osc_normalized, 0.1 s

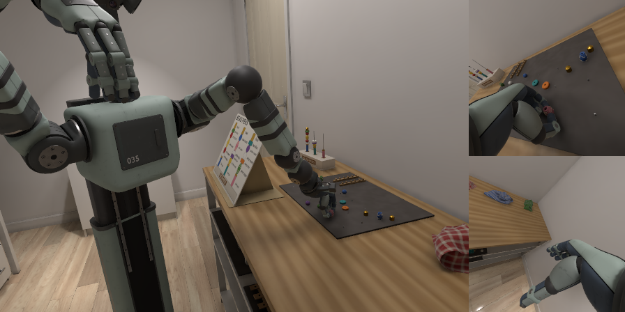R 517 -222 467, 0 0 -100, 100 0 0, 81, tips 13 -10 103, 18 89 104, 3 90 105, -11 90 102. L 456 407 11, 23 2 -97, 13 -99 1, 4, tips 15 -26 90, 15 -49 91, 5 -37 59, -8 -34 53. Base. Camera 886 -377 482, -70 65 -28, 70 71 -9

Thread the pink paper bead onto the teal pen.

[0.000, 0.000, 0.000, 0.000, 0.000, 0.000, -1.00, 0.000, 0.000, 0.000, 0.000, 0.000, 0.000, 0.000, 0.000, 0.000, 0.000, 0.000, 0.000, 0.000, 0.000, 0.000, 0.000, 0.000, 0.000, 1.00, 0.000, 0.000, 0.000, 0.001, 0.007, 0.000, 0.000, 0.000, -0.009, 0.000, 0.000, 0.000, 0.000, 0.000, 0.000]
